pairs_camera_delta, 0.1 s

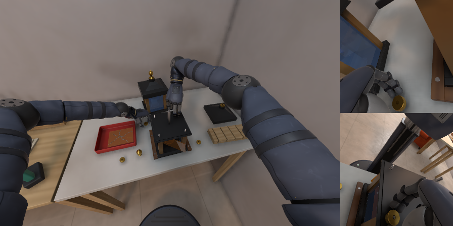R 39 -10 594, 0 71 71, -14 70 -70, 30, tips 15 24 124, 23 69 125, 6 69 125, -10 41 60, -22 40 55. L -158 68 747, 0 70 72, -63 56 -54, 35, tips 15 -21 124, 24 -71 126, 6 -72 125, -9 -40 66, -21 -39 59. Base. Head 0 45. Camera 589, 0 -71 -70

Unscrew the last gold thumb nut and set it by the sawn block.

R: position x=+2 y=-1 z=+0 rotation rx=+0.0 ry=+18.8 rz=+18.7 grip=+1 thumb thumb_x=+0 thumb_y=+0 thumb_z=+0 index index_x=+0 index_y=+1 index_z=+0 middle middle_x=+0 middle_y=+0 middle_z=+0 ring ring_x=+0 ring_y=-1 ring_z=+3 little little_x=+1 little_y=-1 little_z=+4 | L: position x=+1 y=+1 z=+1 grip=+1 thumb thumb_x=+0 thumb_y=+2 thumb_z=+0 index index_x=+0 index_y=+0 index_z=+0 middle middle_x=+0 middle_y=-1 middle_z=+0 ring ring_x=+0 ring_y=+0 ring_z=+0 little little_x=+0 little_y=+0 little_z=+0 | base forward=+0 left=+0 turn_left=+0.0 | head pan=+0.0 tilt=+0.1
